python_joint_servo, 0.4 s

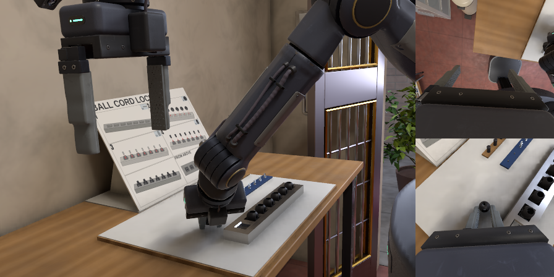R joints -58 79 -35 85 -32 44 120, 518 -22 31, 40 -54 -74, -80 -60 1, 25. L joints -4 9 -14 92 -18 77 -5, 417 343 297, 0 0 -100, 0 -100 0, 110. Torso joints 508. Camera 151 675 369, 45 -87 -20, -89 -45 -5
right.servo_j([-1.009, 1.374, -0.607, 1.477, -0.558, 0.775, 2.095])
right.gripper.move(0.025)
left.servo_j([-0.078, 0.159, -0.244, 1.602, -0.316, 1.338, -0.095])
left.gripper.move(0.110)
torso.move(0.508)

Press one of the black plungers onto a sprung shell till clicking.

right.servo_j([-1.008, 1.383, -0.609, 1.479, -0.558, 0.762, 2.106])
right.gripper.move(0.036)
